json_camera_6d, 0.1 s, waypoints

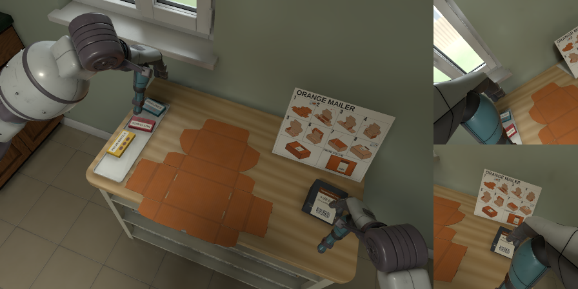R 314 225 814, -31 51 80, 49 -64 59, 119, tips 21 -14 152, 30 130 154, 6 130 155. L -181 -148 798, -6 57 82, -34 76 -55, 119, tips 22 14 152, 30 -130 154, 6 -130 154. Base. Camera 1823, 6 -57 -82
{"right": {"position": [0.314, 0.225, 0.814], "rotation": [-0.816, -0.575, 0.055, 0.490, -0.639, 0.593], "gripper": 0.119, "thumb": [0.021, -0.014, 0.152], "index": [0.030, 0.130, 0.154], "middle": [0.006, 0.130, 0.155]}, "left": {"position": [-0.181, -0.148, 0.798], "rotation": [0.939, 0.313, -0.142, -0.338, 0.763, -0.551], "gripper": 0.119, "thumb": [0.022, 0.014, 0.152], "index": [0.030, -0.130, 0.154], "middle": [0.006, -0.130, 0.154]}, "base": [0.000, 0.000, 0.000]}

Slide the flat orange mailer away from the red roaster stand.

{"right": {"position": [0.291, 0.222, 0.830], "rotation": [-0.822, -0.567, 0.051, 0.479, -0.641, 0.599], "gripper": 0.119, "thumb": [0.021, -0.014, 0.152], "index": [0.030, 0.130, 0.154], "middle": [0.006, 0.130, 0.155]}, "left": {"position": [-0.181, -0.148, 0.798], "rotation": [0.939, 0.310, -0.147, -0.338, 0.764, -0.549], "gripper": 0.119, "thumb": [0.022, 0.014, 0.152], "index": [0.030, -0.130, 0.154], "middle": [0.006, -0.130, 0.154]}, "base": [0.000, 0.000, 0.000]}
